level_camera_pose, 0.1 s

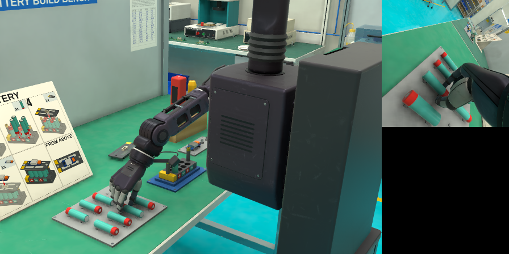R -147 586 971, -15 98 9, -54 0 -84, 13, tips 13 22 105, 12 57 106, 5 37 62, -9 34 55, -18 33 50. Base. Camera 605, 1 35 94, 100 -3 0
R463647493485598509446500416013t500500500i500500500m500500500r500500500l500500500 B500500500

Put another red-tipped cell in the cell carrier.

R463647493485598509446500416003t500506500i501494500m500500501
